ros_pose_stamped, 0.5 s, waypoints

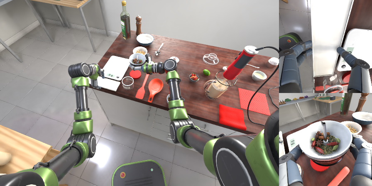R 738 -96 105, 82 45 -35, 48 -88 0, 99, tips 0 -57 145, 12 59 146, -12 58 147. L 670 164 35, 15 -7 -99, 88 -44 17, 61, tips 0 38 145, 12 -40 146, -12 -40 146. Base. Head -9 56. Camera 105 -11 696, 55 -8 -83, -15 -99 0
right_pose: {position: {x: 0.7384, y: -0.0959, z: 0.1050}, orientation: {x: -0.796, y: -0.205, z: -0.552, w: 0.140}}
right_gripper: {position: 0.0988}
right_thumb: {thumb_x: 0.0000, thumb_y: -0.0575, thumb_z: 0.1454}
right_index: {index_x: 0.0115, index_y: 0.0587, index_z: 0.1462}
right_middle: {middle_x: -0.0115, middle_y: 0.0582, middle_z: 0.1466}
left_pose: {position: {x: 0.6698, y: 0.1644, z: 0.0347}, orientation: {x: 0.848, y: 0.523, z: 0.049, w: 0.069}}
left_gripper: {position: 0.0608}
left_thumb: {thumb_x: 0.0000, thumb_y: 0.0382, thumb_z: 0.1451}
left_index: {index_x: 0.0115, index_y: -0.0397, index_z: 0.1462}
left_middle: {middle_x: -0.0115, middle_y: -0.0397, middle_z: 0.1465}
base: {forward: 0.0000, left: 0.0000, turn_left: 0.000}
head: {pan: -0.149, tilt: 0.979}

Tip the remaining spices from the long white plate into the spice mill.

right_pose: {position: {x: 0.7378, y: -0.0953, z: 0.1053}, orientation: {x: -0.796, y: -0.205, z: -0.552, w: 0.140}}
right_gripper: {position: 0.0842}
right_thumb: {thumb_x: 0.0000, thumb_y: -0.0293, thumb_z: 0.1454}
right_index: {index_x: 0.0115, index_y: 0.0358, index_z: 0.1475}
right_middle: {middle_x: -0.0115, middle_y: 0.0314, middle_z: 0.1475}
left_pose: {position: {x: 0.6678, y: 0.1647, z: 0.0167}, orientation: {x: 0.850, y: 0.520, z: 0.046, w: 0.070}}
left_gripper: {position: 0.0462}
left_thumb: {thumb_x: 0.0000, thumb_y: 0.0188, thumb_z: 0.1415}
left_index: {index_x: 0.0115, index_y: -0.0235, index_z: 0.1442}
left_middle: {middle_x: -0.0115, middle_y: -0.0245, middle_z: 0.1444}
base: {forward: 0.0005, left: 0.0001, turn_left: 0.000}
